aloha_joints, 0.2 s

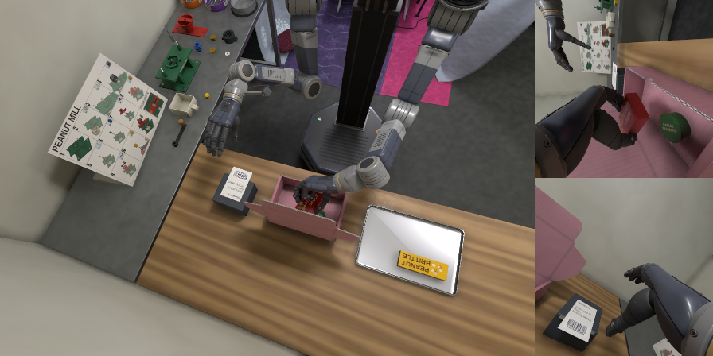R joints -11 25 45 113 28 -65 -38, 566 -321 218, 67 1 -74, 74 1 67, 96, tips 15 -12 123, 21 106 124, 4 106 125, -13 107 122, -28 104 102. L joints -12 47 2 63 44 -76 -111, 644 -33 112, 65 -23 -72, 32 95 -2, 50, tips 15 -13 124, 24 -78 125, 7 -78 125, -10 -42 56, -22 -42 51. Torso joints 552. Base. Camera 886 52 1008, -30 -25 -92, -33 93 -14
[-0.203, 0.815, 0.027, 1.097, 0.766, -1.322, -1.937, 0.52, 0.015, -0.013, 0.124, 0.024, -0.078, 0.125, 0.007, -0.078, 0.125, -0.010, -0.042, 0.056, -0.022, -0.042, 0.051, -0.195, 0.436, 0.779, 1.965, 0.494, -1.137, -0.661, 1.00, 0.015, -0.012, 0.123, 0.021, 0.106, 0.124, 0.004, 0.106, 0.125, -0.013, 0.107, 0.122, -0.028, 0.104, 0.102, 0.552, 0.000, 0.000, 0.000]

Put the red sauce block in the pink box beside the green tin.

[-0.250, 0.840, 0.014, 1.041, 0.763, -1.263, -1.930, 0.37, 0.016, -0.028, 0.122, 0.023, -0.069, 0.124, 0.006, -0.071, 0.123, -0.011, -0.042, 0.057, -0.021, -0.041, 0.051, -0.196, 0.435, 0.779, 1.967, 0.495, -1.137, -0.660, 1.00, 0.015, -0.012, 0.123, 0.021, 0.106, 0.124, 0.004, 0.106, 0.125, -0.013, 0.107, 0.122, -0.028, 0.104, 0.102, 0.552, 0.000, 0.000, 0.000]
